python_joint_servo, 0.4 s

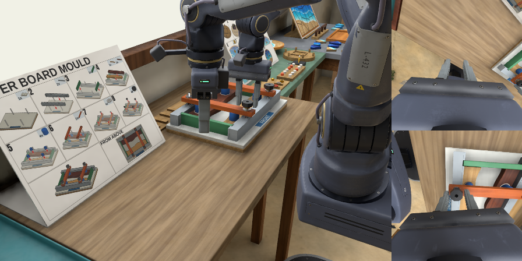R joints -9 34 30 110 -38 59 -37, 374 -35 111, 0 0 -100, 99 15 0, 37. L joints -75 -12 -71 116 -33 73 44, 331 298 192, 0 0 -100, 48 -88 0, 31. Torso joints 449. Base. Camera 5 892 515, 45 -77 -45, -86 -50 0
right.servo_j([-0.156, 0.586, 0.517, 1.927, -0.666, 1.031, -0.649])
right.gripper.move(0.037)
left.servo_j([-1.302, -0.208, -1.235, 2.020, -0.572, 1.270, 0.774])
left.gripper.move(0.031)
torso.move(0.449)
base.move(0.000, 0.000, 0.000)

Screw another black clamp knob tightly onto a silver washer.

right.servo_j([-0.029, 0.638, 0.692, 1.926, -0.765, 1.097, -1.446])
